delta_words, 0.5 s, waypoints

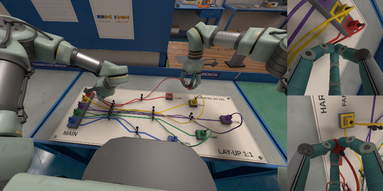R 250 402 423, 12 97 -21, -64 -9 -76, 10, tips 0 -7 145, 13 7 146, -15 7 146. L -238 441 394, -59 77 25, -71 -64 30, 0, tips 0 7 147, 7 -4 147, -6 -5 147. Base. Camera 1336, 0 75 66, 100 0 0

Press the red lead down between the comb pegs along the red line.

R left 76 down 1 near 3 tipnear 15 ccw 27 tipleft 17 close 10t500503498i479495488m521495489 L left 4 down 39 away 2 tipaway 0 open 8t500483491i483510488m519512487 B500500500
